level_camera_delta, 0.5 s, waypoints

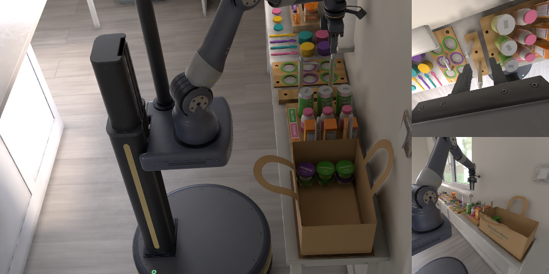R 304 1206 1557, 0 100 -1, -2 -1 -100, 36. Base. Camera 1468, -8 72 69, 99 11 0

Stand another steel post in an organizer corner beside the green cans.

R509522531501500500500 B500500500
